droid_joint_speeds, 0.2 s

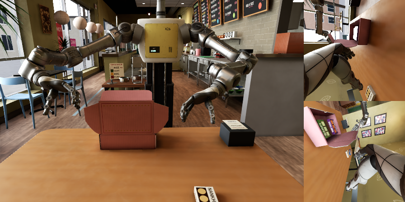R joints 34 58 -21 72 119 -61 -114, 730 -421 967, 66 23 -72, -10 97 22, 99, tips 9 -6 134, 25 108 136, 7 109 135, -12 109 131. L joints 44 46 -52 97 83 -37 -86, 707 111 907, 67 -24 -70, 35 94 0, 98, tips 9 6 134, 25 -109 135, 7 -108 136, -11 -109 131. Torso joints 791. Base. Camera 1420 -93 1193, -96 2 -28, 2 100 0

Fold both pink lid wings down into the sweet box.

[0.13, -0.08, -0.11, -0.58, -0.01, -0.53, -0.94, 0.05, 0.000, 0.000, 0.000, 0.000, 0.000, 0.000, 0.000, 0.000, 0.000, 0.000, 0.000, 0.000, -0.01, -0.01, 0.00, -0.01, 0.00, 0.01, -0.01, 0.05, 0.000, 0.000, 0.000, 0.000, 0.000, 0.000, 0.000, 0.000, 0.000, 0.000, 0.000, 0.000, 0.007, 0.000, 0.000, 0.00]
